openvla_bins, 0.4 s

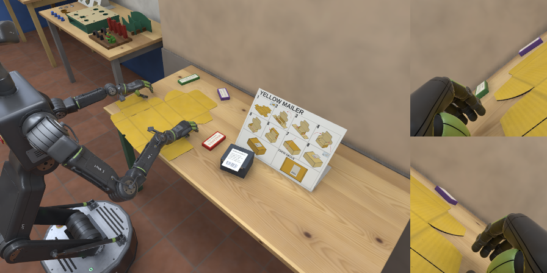R -79 -23 1453, 44 27 86, 54 -84 -1, 26, tips 15 29 124, 21 70 126, 4 70 125, -12 71 122, -28 73 109. L -338 -257 1696, 55 35 76, -68 72 16, 30, tips 15 -25 124, 21 -70 125, 4 -70 125, -12 -71 122, -27 -73 110. Base. Camera 1808, 0 -72 -69

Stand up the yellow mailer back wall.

125 126 126 128 128 128 130 128 122 128 128 128 128 128 128 128 128 128 128 128 128 128 127 130 126 128 128 128 88 128 129 128 128 128 128 128 128 128 128 128 128 128 128 128 128 128 128
